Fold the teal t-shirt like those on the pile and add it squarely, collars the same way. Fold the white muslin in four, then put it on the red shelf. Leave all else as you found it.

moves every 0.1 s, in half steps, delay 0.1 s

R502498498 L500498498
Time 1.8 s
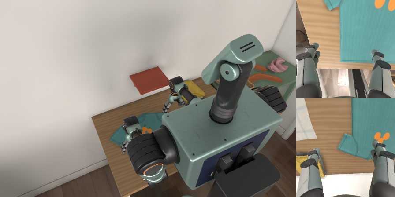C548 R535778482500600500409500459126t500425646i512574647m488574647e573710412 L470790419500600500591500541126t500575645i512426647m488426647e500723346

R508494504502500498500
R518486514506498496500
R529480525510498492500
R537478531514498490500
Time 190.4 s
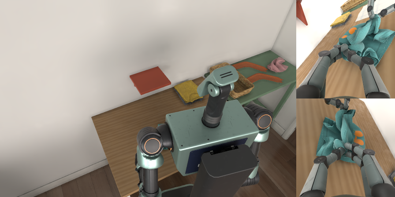C548 R550805447421556525490449585000t500491645i512505646m488505647e610760357 L508803440547531583565552444000t500501644i512498647m488487645e495755321

R505512464506502504500 L501518470
R505508474 L501512480504500500500
R502504486 L502506490
R500500496500500500500
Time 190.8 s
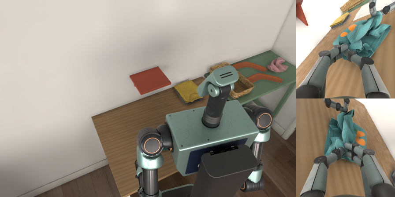C548 R550807440420553527492446583000t500491645i512505646m488505647e612755349 L508807435547528584565554446000t500501644i512498647m488487645e495753318

hold
hold
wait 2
R502500500
hold
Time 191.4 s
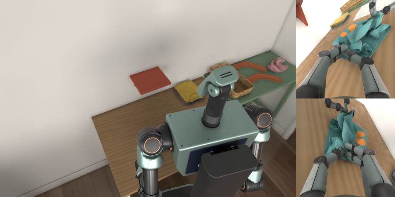C548 R550807440420553528493445583000t500491645i512505646m488505647e611755348 L508807435547528584565554446000t500501644i512498647m488487645e495753318

L500500502
hold
hold
L502500498
hold
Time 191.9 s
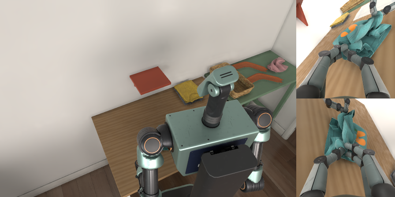C548 R550807440420553528493445583000t500491645i512505646m488505647e611755349 L508807435547528584564554446000t500501644i512498647m488487645e495753318

R500500498t500511495i500491496 Lt500490495i500511495
R500502494t500503497i500500498m500499498 L500502496t500501499i500500498m500498500
R500506490t500488500i500515500m500515500 L500506490t500518501i500483499m500489501
R502506488t500478501i500524500m500525500 L500506488t500528501i500476499m500483501
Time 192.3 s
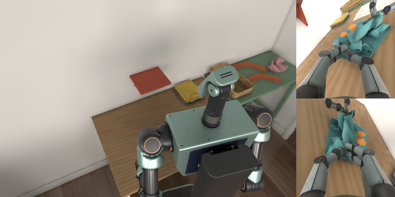C548 R550807439420553527492445583000t500491645i512506646m488505647e611755348 L508807435547528584564554446000t500502644i512497647m488487645e495753318

R502506488t500477501i500525500m500526500 L500506488t500527501i500479500m500484501
R502506492t500485501i500516501m500517500 L500506492i500483501m500490501
R500504494t500494500i500507500m500507500 L502504494
Rt500499500 Li500494500
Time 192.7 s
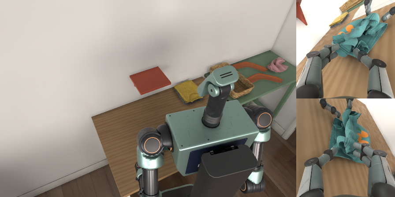C548 R551809437420553528493445583043t500469645i512529646m488529647e611754347 L508809432547528584565554446039t500529645i512476646m488471646e495752317

hold
hold
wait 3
R500500502
hold
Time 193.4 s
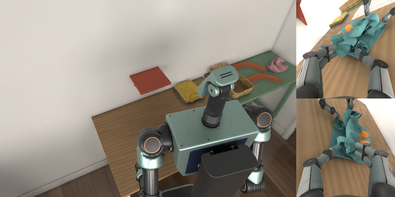C548 R551809437420553528492445583045t500468645i512531646m488531647e611754346 L509809432547528584564554446045t500532645i512470646m488470647e495752316

hold
R502498500 L500498500
R504494500 L496494500496502502500
R504488502496502498500 L492490500494502502500
R506484502494502498500 L490486502490504504500
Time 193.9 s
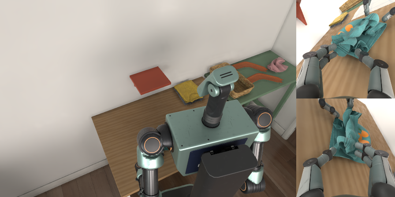C548 R551809437420553528493445583045t500468645i512531646m488531647e612754346 L508809432547529583564554445045t500532645i512470646m488470647e494752316

R508480504492502498500 L488482504486504504500
R510478506490502498500 L486480508484504506500
R510476510490504496500 L488478510482504506500
R508478510490504496500 L490478512484506506500
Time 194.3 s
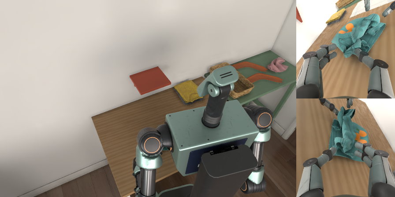C548 R552805438421556526493451587045t500468645i512531646m488531647e613754347 L506806432549538579561550438045t500532645i512470646m488470647e489751315

R506482510490504496500 L492482514486504504500
R504486510 L494486512488502504500
R504490508496502500500 L496490510492502502500
L500496504496502502500
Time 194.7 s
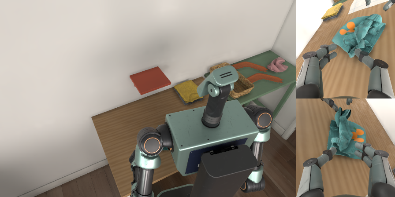C548 R554801440424560524494456590045t500468645i512531646m488531647e612755348 L504802435549548573557545432045t500532645i512470646m488470647e484751317

R500498502498500500500
R500498500 L502498500500500500500
hold
Rt500504500i500496500m500496500 Lt500496500i500504500m500504500
